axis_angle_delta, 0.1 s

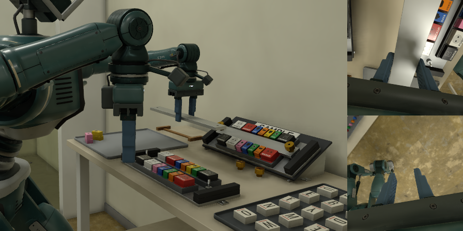R 331 -400 229, 1 0 -100, 8 -100 0, 34. L 438 266 158, -1 1 -100, -81 -59 0, 42. Base. Camera 410 -1107 435, -1 98 -19, 100 1 3

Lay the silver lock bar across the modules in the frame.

right position: 0.0 0.0 0.0
left position: 0.2 -6.4 0.1; rotation: 0.00 0.00 -1.00 1.0; gripper: 3.2
base: 0.0 0.0 0.0
